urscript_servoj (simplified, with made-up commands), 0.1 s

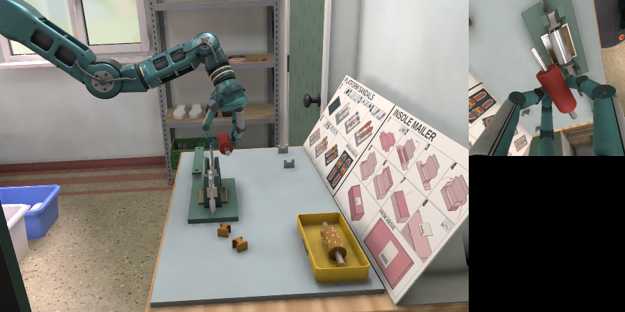R joints -8 42 68 -33 -86 -124, 640 17 1060, 4 2 -100, -61 79 -1, 20, tips 0 -6 153, 37 22 152, -5 3 153. Torso joints 828. Base. Camera 656 -984 1413, -1 93 -37, 100 0 -4
servoj([-0.1349, 0.7303, 1.1947, -0.5838, -1.5030, -2.1602])
rq_move(220)
set_thumb([0.000, -0.006, 0.153])
set_index([0.037, 0.022, 0.152])
set_middle([-0.005, 0.003, 0.153])
set_torso([0.828])
set_base([0.000, 0.000, 0.0000])

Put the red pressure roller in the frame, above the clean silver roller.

servoj([-0.0750, 0.6729, 1.2944, -0.5954, -1.5703, -2.1985])
rq_move(216)
set_thumb([0.000, 0.022, 0.134])
set_index([0.004, 0.003, 0.138])
set_middle([0.028, -0.016, 0.123])
